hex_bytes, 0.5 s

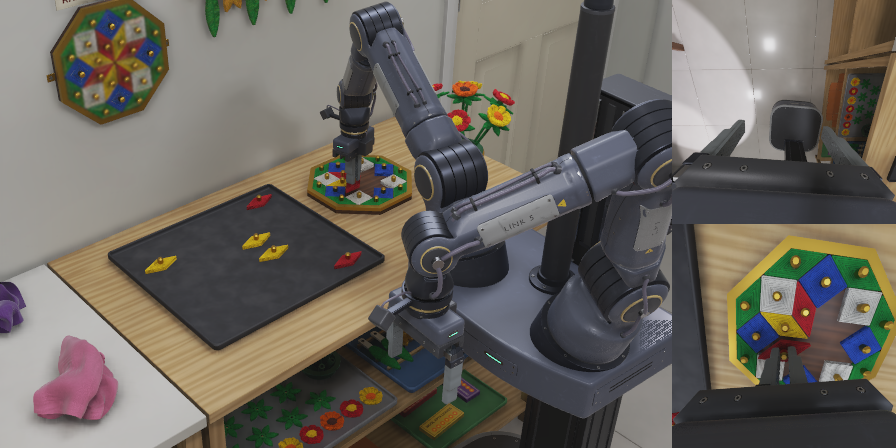R 45 1139 1934, -1 100 -1, 59 1 81, 11. L 126 909 993, 0 100 0, -59 0 81, 110. Base. Camera 1189, 0 55 83, 100 0 0

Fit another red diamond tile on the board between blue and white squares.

80C7D189F800800800EF7800800800800800800000800800800
